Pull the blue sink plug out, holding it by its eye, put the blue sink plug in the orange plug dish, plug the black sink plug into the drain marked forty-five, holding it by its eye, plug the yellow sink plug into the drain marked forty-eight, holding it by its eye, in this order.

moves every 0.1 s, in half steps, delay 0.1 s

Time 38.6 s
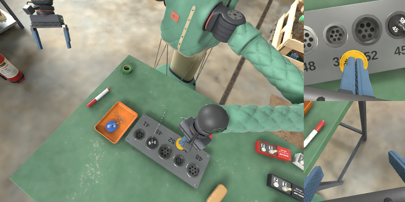C563 R400637381507579439401500489110e389649528 L541663278479597485439499580001e676630313

L528504450499488498500
L516502471498492501500
L508500488
hold
L501496502
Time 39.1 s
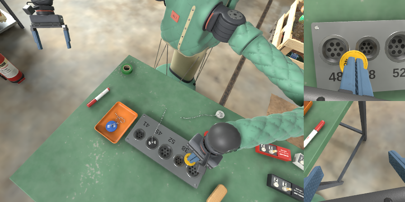C563 R400638381507579439401500489110e389649528 L547665267480597483433500574001e677631314

hold
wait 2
L497496503
hold
L498496505
hold
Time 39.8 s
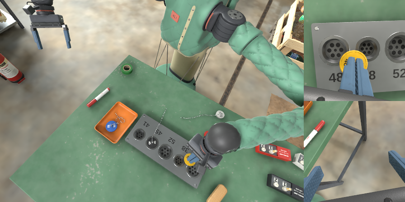C563 R400638381507579439401500489110e389649528 L547665267480597483433500574001e677631314

hold
hold
L509498485
L517500468
L521506464
L519512465
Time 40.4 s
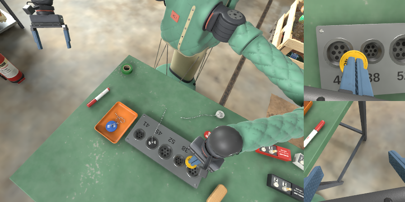C563 R400638381507579439401500489110e389649528 L549665263480597483433500575001e678631315

L514516476
L507518490499500498500
L502518499
L499516503
L499514503
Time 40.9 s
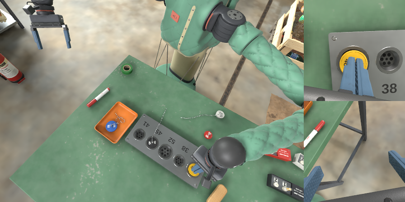C563 R400638381507579439401500489110e389649529 L551671258481597483433500575001e678632315

L499514503
hold
L499510503
hold
hold
L499504503
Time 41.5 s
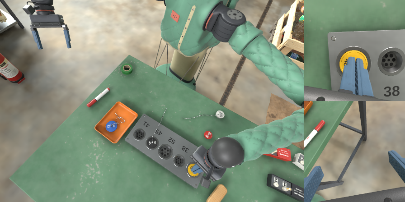C563 R400638381507579439401500489110e389649528 L551672258481597482433501574001e679632315

L499500503
L500496504
L500494504
hold
hold
hold
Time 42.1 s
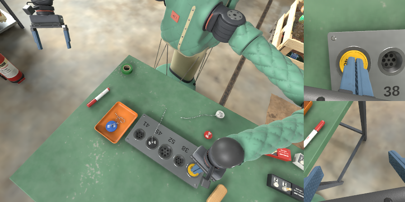C563 R400638381507579439401500489110e389649528 L551672258481597482433500574001e679633315

hold
L500494504500500500515
hold
hold
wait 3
L501488502
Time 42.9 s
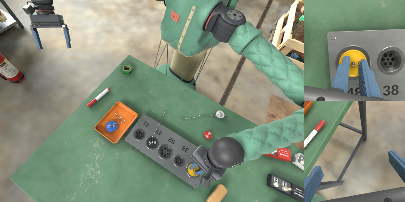C563 R400638381507579439401500489110e389649529 L551672258481597483433500575016e679632315

L500470504
L503446512
L506422524
L512410541500500500540e501478502
L517412558500500500540e506482504
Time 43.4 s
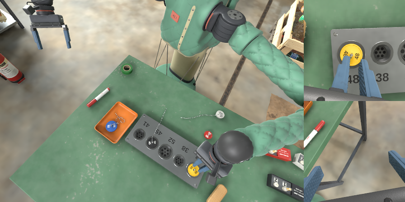C563 R400638381507579439401500489110e389649529 L552659261481597483433500574016e679631315

L520422565500500500540e510488507
L522436565502500499540
L518448555502500499540
L512462541500500500540
L506480524500500500540
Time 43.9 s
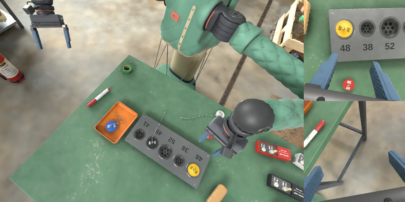C563 R400637381507579439401500489110e389649528 L557642277481597482433500574056e684627318

L502490510502500499540
L500496504500500500533
hold
L502496504
hold
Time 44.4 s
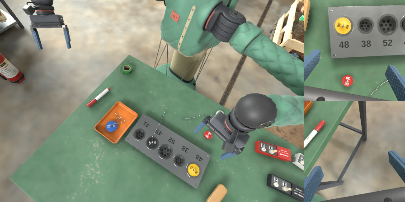C563 R400638381507579439401500489110e389649528 L558641278481597482433500574110e685627319

hold
hold
hold
hold
hold
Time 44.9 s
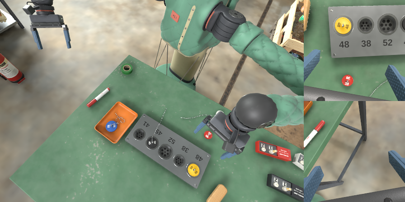C563 R400638381507579439401500489110e389649528 L558641278481597482433500574110e685627319

hold
hold
hold
hold
hold
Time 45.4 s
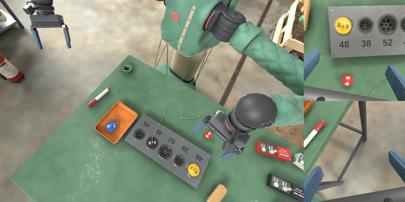C563 R400638381507579439401500489110e389649528 L558641278481597482433500574110e685627319

done
